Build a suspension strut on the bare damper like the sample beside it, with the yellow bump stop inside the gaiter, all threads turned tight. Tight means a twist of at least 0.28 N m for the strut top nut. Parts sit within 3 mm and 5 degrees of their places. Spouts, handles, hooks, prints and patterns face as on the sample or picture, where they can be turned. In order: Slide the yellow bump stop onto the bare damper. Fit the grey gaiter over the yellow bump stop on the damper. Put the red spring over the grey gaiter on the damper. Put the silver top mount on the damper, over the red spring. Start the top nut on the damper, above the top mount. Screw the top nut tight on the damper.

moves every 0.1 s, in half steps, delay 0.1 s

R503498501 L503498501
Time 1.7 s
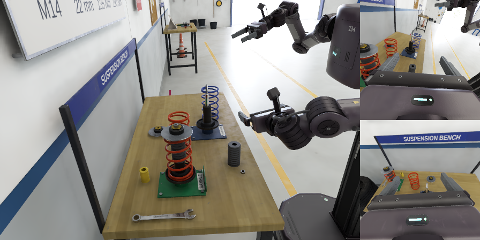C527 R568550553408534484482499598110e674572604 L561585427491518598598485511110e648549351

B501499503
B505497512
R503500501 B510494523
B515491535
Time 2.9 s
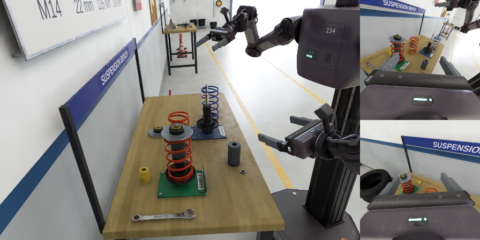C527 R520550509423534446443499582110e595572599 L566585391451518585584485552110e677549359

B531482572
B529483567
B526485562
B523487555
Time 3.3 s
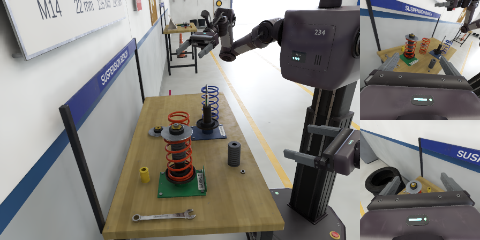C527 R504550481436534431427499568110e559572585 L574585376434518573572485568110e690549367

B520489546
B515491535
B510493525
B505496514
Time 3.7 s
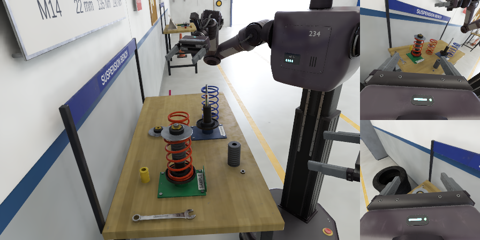C527 R499550465444535425420499559110e543572576 L579586368427518566564485576110e695549372

hold
hold
hold
hold
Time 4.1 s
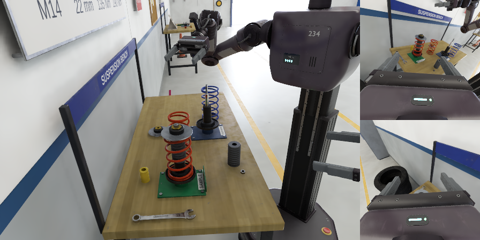C527 R499550463445534424419499558110e540572573 L581585367426518564563485576110e696549373

hold
hold
hold
hold
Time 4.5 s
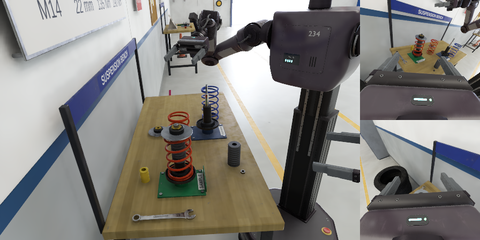C527 R498550463445534424419499558110e540572573 L581585367426518564563485576110e696549373

R474502498502498499500
R443508493505496496500
R421516489507494496500
R410526488507492496495
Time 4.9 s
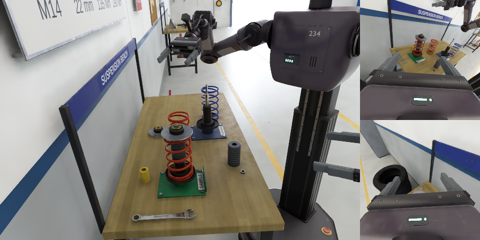C527 R490551461447537424417499556110e538569574 L581585367426518564563485577110e696549373

R409534491506492494500
R413540491506492494488
R422546493507492496500
R429552499508494498483e478482482
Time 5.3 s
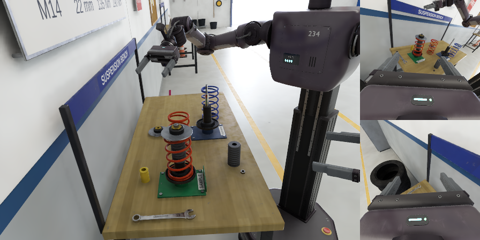C527 R470560458454544423414499551100e533558574 L581585367426518564563485577110e696549373

R433562500508494498500e475532462
R438576496507492496494e475546453
R445584498507492496500
R456590501507492496493
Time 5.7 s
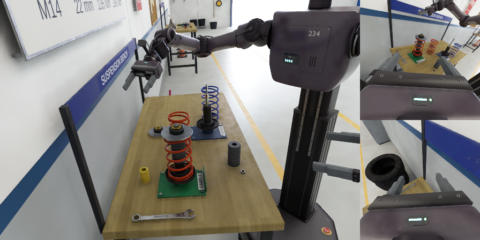C527 R453578458461551423411499545085e528562566 L580586367426518564563485577110e696549373

R466592504509494495500
R473596506509494495493
R480598508510494497500
R488600508510492497494
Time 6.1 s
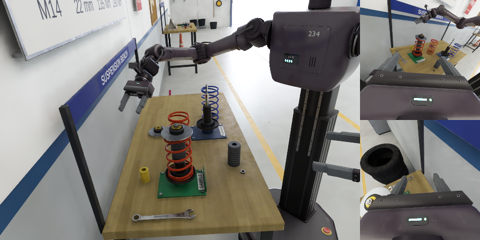C527 R446600458467557425408499540071e526567560 L581585367426518564563485577110e696549373

R495602510507492496500
R499602511507494496500
R506602513510494497500
R511600513510492497500
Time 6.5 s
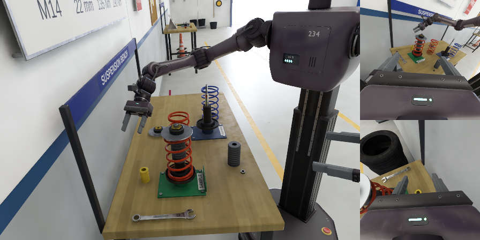C527 R445620460472562427406500535065e525571556 L581585367426518564563485577110e696549373

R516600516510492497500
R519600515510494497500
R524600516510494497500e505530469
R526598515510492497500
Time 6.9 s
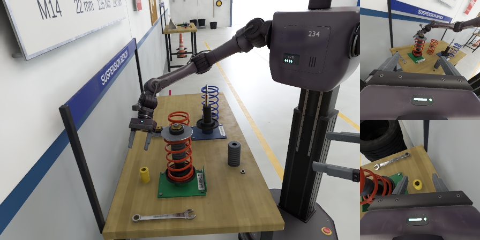C527 R448643463478568430405500530065e525576551 L581585367426518564563485577110e696549373

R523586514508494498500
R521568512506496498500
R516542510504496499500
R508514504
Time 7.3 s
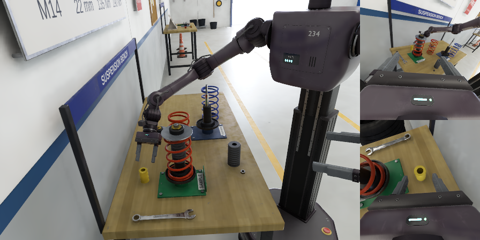C527 R453662466483572433403500525065e526581545 L581585367426518564563485577110e696549373

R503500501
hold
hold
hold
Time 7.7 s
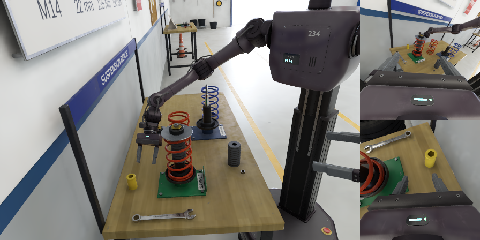C527 R453662466483572433403500525065e526581544 L581585367426518564563485576110e696549373

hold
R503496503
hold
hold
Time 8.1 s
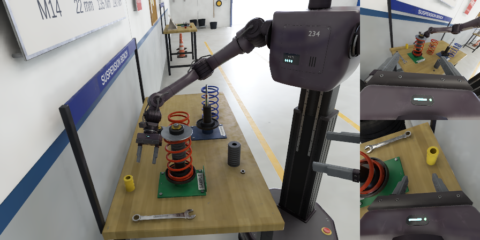C527 R453662466483572433403500525065e527581545 L581585367426518564563485576110e696549373

hold
R499472496501504502500 L491484497500490500500
R495442491501506502500 L480468490500480500500
R490418488498508501500 L479458486500474500500
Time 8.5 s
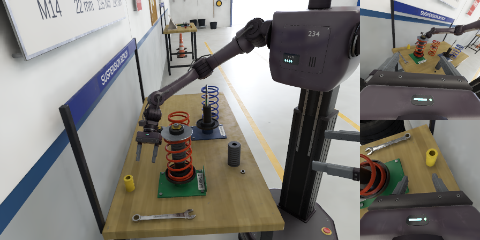C527 R453658465481572434404500526065e527581546 L579583366422518560559485580110e697549374

R488406487498510501500 L476454482500470500500
R487400485500512500500 L471452482500470500500
R486398483500512500500e491482505 L471452482500470500500
R484396482498512501500 L473450481498470501500
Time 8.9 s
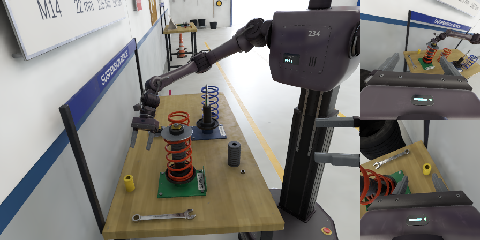C527 R450637462476572435406499534065e526575552 L572573362411519542540485591110e702544376

R486398483498512501500 L473452481499470503500
R487396485498510501500 L478458484501472502500
R487396485498510501500 L484466488500478500500
R486396483498512501500 L492478494500488500500
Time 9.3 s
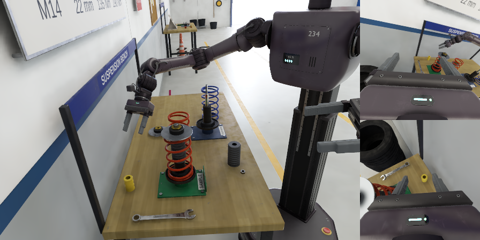C527 R445611458469571437410500543065e522569551 L566563358404518520518485597110e704541378

R486398483500512500500
R486400483500512500500
R489402485498510501500
R492418488498508501500 L503500501
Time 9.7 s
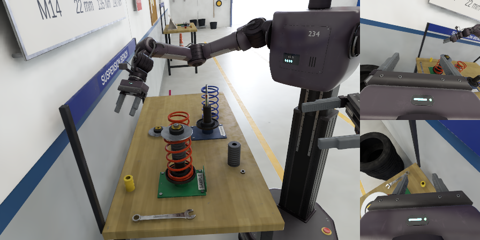C527 R442589454463570439414500551065e518563546 L566562357403518519516485598110e704541378

R493438492500506500500
R496466495500504500500
hold
hold
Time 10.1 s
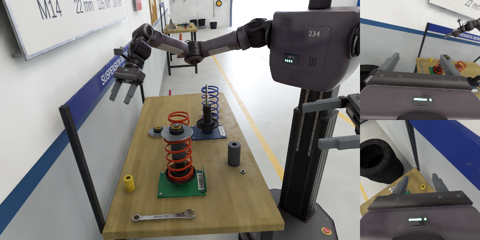C527 R441581452461570440416500554065e516560542 L566562357403518519516485598110e704541378

hold
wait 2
L505498503
hold
hold
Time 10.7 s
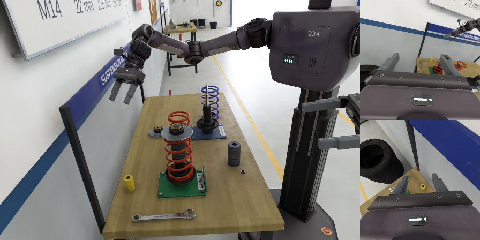C527 R441581452461570440416500554065e516560542 L566562357403518519516485598110e704541378

hold
R503502503e500510492 L503502503
R503514501e500522492 L503514503e495520497
R503532501e498532494 L503530501e495536497
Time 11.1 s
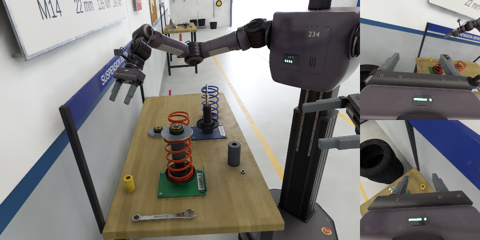C527 R441582452461570440416500554065e516562542 L566564358404518519516485598110e704542378

R501544502e499540498 L500542500e494546495
R501548502e501544497 L501548502e494548495
R503544501e501544497 L503544501e495546497
R503538501e499542496 L503538501e497544497
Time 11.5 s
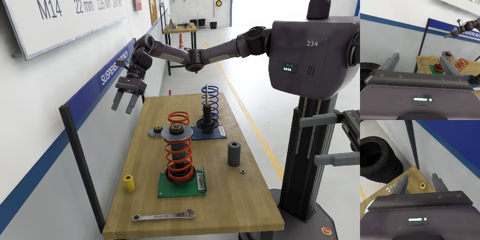C527 R441593452461570440416500554065e516572542 L566574357403518519516485598110e704551378

R503534501e498538494 L503536501e497544497
R503536501e498538494 L503536503e495544497
R503534501e498538494 L503536501e497544497
R501524502e498534492 L503524501e497542497
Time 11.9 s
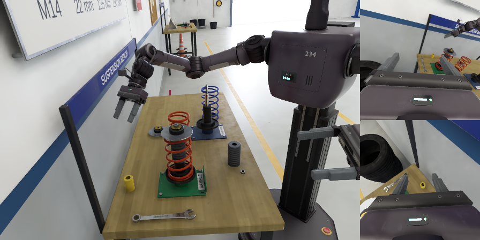C527 R441602452461570440416500554065e516580542 L566583357403518519516485598110e704560378

hold
hold
hold
hold
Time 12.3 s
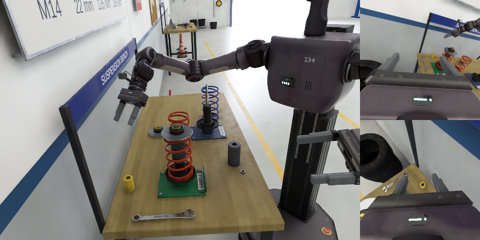C527 R441602452461570440416500554065e516582542 L566583358403518519516485598110e704562378

R503500501
R503494501
R503472501
R503448503
R503436503e487462485 L503500501
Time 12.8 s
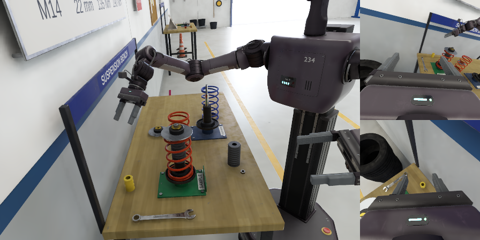C527 R441600452461570440416500554065e515581541 L566584357403518519516485598110e704562378

R501446502e490458495
R499478504e497476503
R500516506e503500510
R501550504e507516515
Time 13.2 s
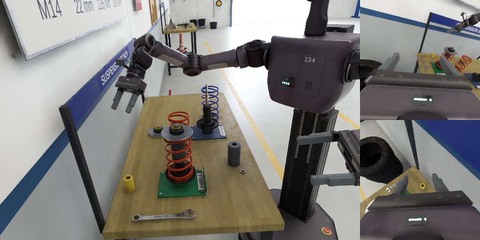C527 R441591453461570440416500554065e514575542 L566584357403518519516485598110e704562378

R499572504
R501584502
R503594501
R501598504e516542510
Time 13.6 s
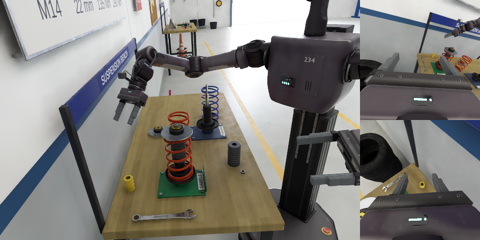C527 R440608453461570440416500554065e517581546 L566584357403518519516485598110e704563378

R501598502
R503598501
R503598501
R503598501
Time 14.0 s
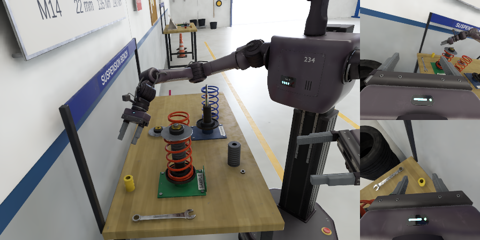C527 R440627453462570440416500554065e519587548 L566584357403518519516485598110e704563378

R503598501
R501596502
R501592502
R503576501
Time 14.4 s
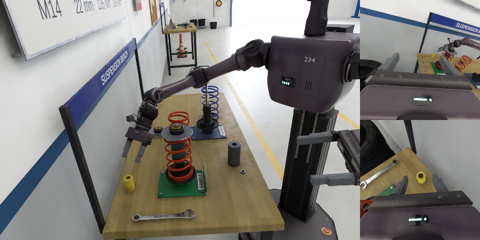C527 R440650453462570440416500554065e522594546 L566584357403518519516485598110e704563378

R503554501
R503526503498502501500
hold
hold
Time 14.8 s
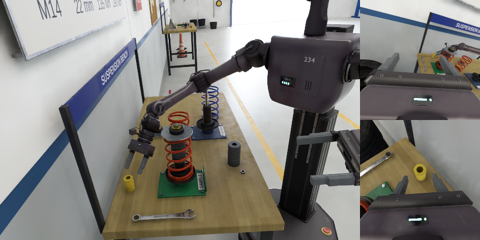C527 R440663453461570440416500555065e523598544 L566584357403518519516485598110e704563378

hold
R493510490
R485522479
R485526471501498502500
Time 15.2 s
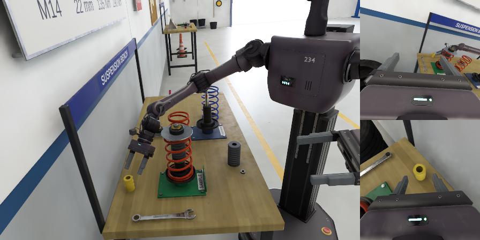C527 R439664453461570440416500555065e523599542 L566584358403518519516485598110e704563378

R483528472
R484528476
R487524479500500500468
R489522478
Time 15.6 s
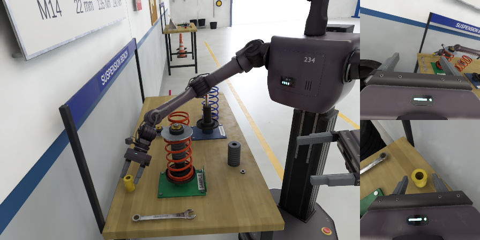C527 R435670446461570440416499554065e521600531 L566584357403518519516485598110e704563378

R490520480
R495512489
hold
hold
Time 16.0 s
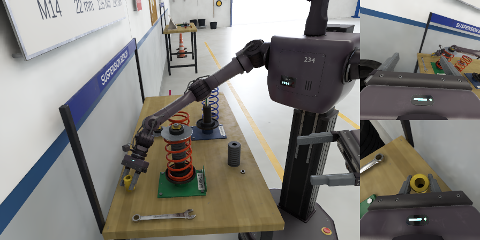C527 R433675442461570440416500554038e521600521 L566584357403518519516485598110e704562378

hold
R503498503500502500493
R503498501500500500504
hold
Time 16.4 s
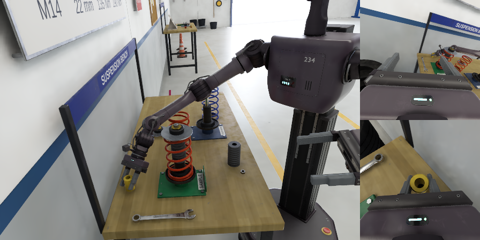C527 R433675442461570440416500554038e521600521 L566584357403518519516485598110e704562378

hold
hold
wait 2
R503498503
R504498505
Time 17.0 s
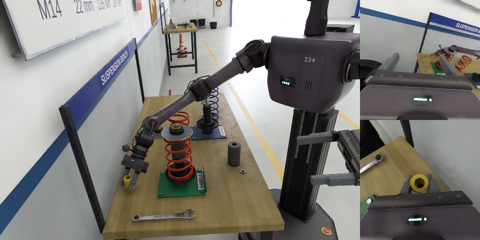C527 R433675442461570440416500554038e521600521 L566584357403518519516485598110e704562378

hold
hold
hold
R502468499500500500490
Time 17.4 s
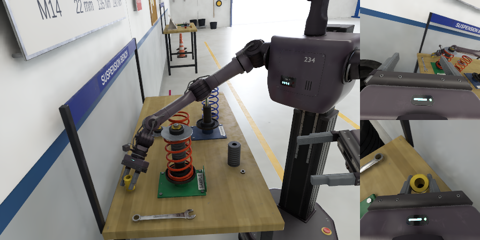C527 R433675443461570440416500554038e521600521 L566584357403518519516485598110e704562378

R501436497
R497412497500498500500
R495398491
R496392487500496500500
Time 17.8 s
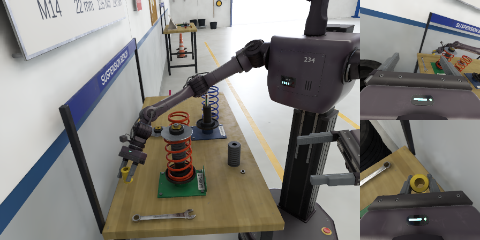C527 R432657441462570440415499553038e518595528 L566584358403518519516485598110e704562378

R499394484500494500500e487470493
R505394482
R510396480499496498500
R514396479500496500500
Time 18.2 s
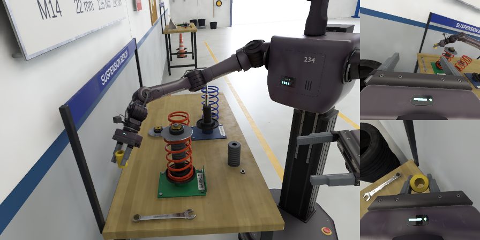C527 R432637437463570439414499551038e516590528 L566584357403518519516485598110e704562378

R522398476500496500500
R531402473500496500500
R541404470500496500500
R551410467500496500500
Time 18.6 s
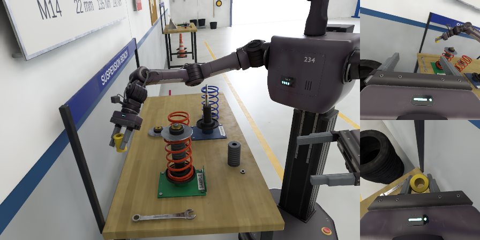C527 R438615431465570438412499548038e513583527 L566584357403518519516485598110e704562378

R561418466500494500500
R571428465
R578438463499496498500
R587448462499494498500
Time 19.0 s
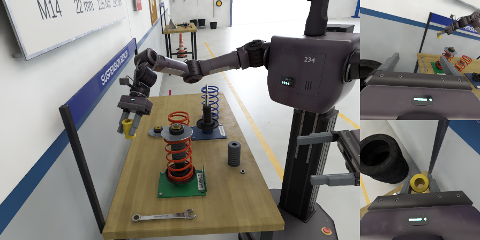C527 R452597423467570437411499545038e512578525 L566584357403518519516485598110e704562378

R592458465500494500500
R594466466e496480495
R599474467500496500500e494462500
R602482472500494500500e494460502
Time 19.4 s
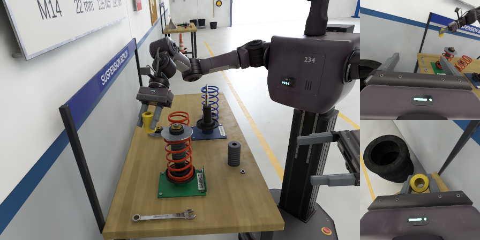C527 R475588414469570435409499542038e511573523 L566584357403518519516485598110e704562378

R603488474e494460502
R604492476499496498500e497464490
R604492478499494498500e498462486
R605496480e498458480
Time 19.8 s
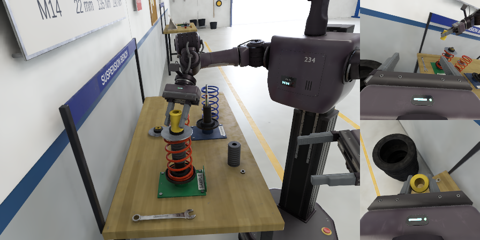C527 R495586409471570434408499539038e511566523 L566584357403518519516485598110e704562378

R602498483500496500500e500458473
R591498488500496500500e502464474 L501498504
R571500492e504472478
R537500499499498498500e502486487
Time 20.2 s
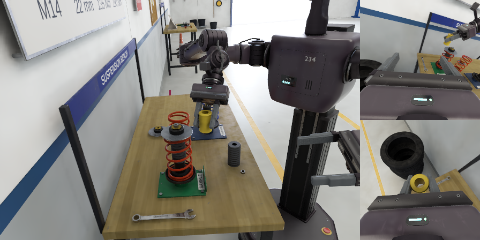C527 R518587404473570434407499537038e511556517 L566584357403518519516485598110e704562378

R511498503e501496496
hold
hold
hold
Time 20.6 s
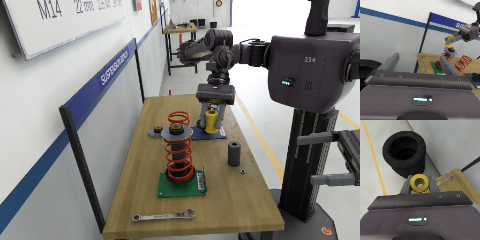C527 R519587404474570433407500536038e511555517 L566584357403518519516485598110e704563378

hold
B499499500
B495495499
B490489497
B485482495
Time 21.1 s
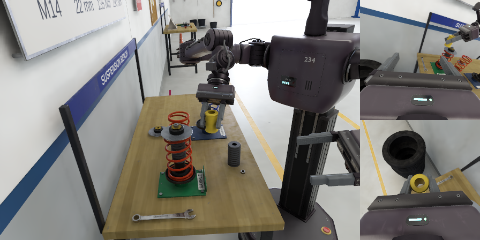C527 R519587406474570434407500537038e511555518 L566584359404518519516485597110e704562379

B480476494
B476471493
B472467492
B468463491
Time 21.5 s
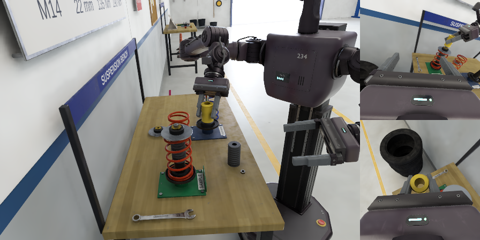C527 R517586427472570434408500539038e512555540 L563584379404518521519485597110e701562396

B464459490
B462455488
B459452488
R499498504 B457450487
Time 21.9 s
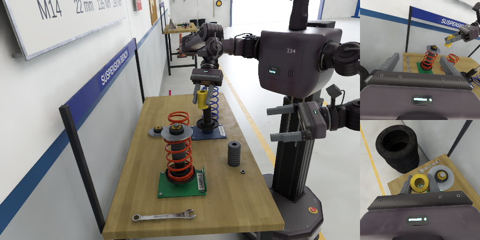C527 R515586453470570435409500542038e513555562 L560584403405518524522485596110e699562413

B456449487
B455448487
B455448487
B455449487
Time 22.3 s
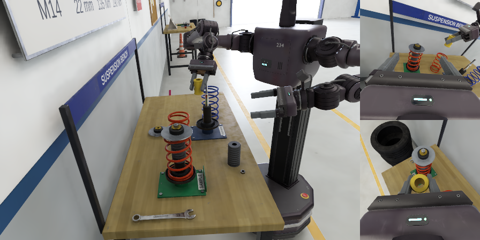C527 R514586488468570436411500545038e516555597 L556584437406518528525485596110e696562441

B456450487
B458451488
B460453488
B463456489
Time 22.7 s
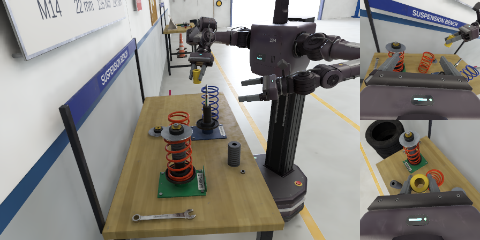C527 R514586523465570437413500548038e521555631 L555584470407518532529485594110e694562468

B466460490
B470465491
B474469492
B478474493
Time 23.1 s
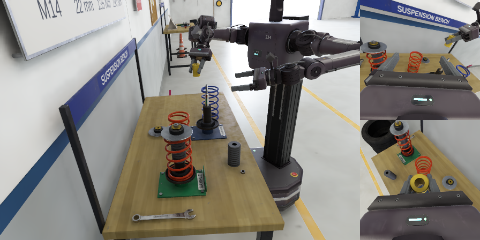C527 R515586552463570439414500551038e526555664 L554584498408518535532485593110e693563494

B482479495
B487485496
B492491498
hold
